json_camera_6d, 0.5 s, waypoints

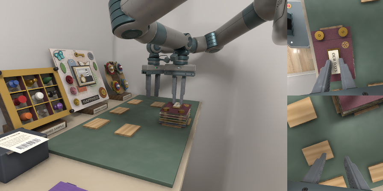R 49 -3 982, -3 98 22, -76 12 -64, 50. L 155 26 807, -3 98 22, -93 -10 35, 21. Base. Camera 295, 3 -98 -22
{"right": {"position": [0.049, -0.003, 0.982], "rotation": [0.653, 0.185, -0.734, -0.756, 0.119, -0.643], "gripper": 0.050}, "left": {"position": [0.155, 0.026, 0.807], "rotation": [-0.361, 0.191, -0.913, -0.932, -0.103, 0.347], "gripper": 0.021}, "base": [0.000, 0.000, 0.000]}

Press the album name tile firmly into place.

{"right": {"position": [0.049, -0.003, 0.980], "rotation": [0.653, 0.186, -0.734, -0.757, 0.119, -0.643], "gripper": 0.050}, "left": {"position": [0.156, 0.029, 0.806], "rotation": [-0.361, 0.195, -0.912, -0.932, -0.108, 0.346], "gripper": 0.041}, "base": [0.000, 0.000, 0.000]}
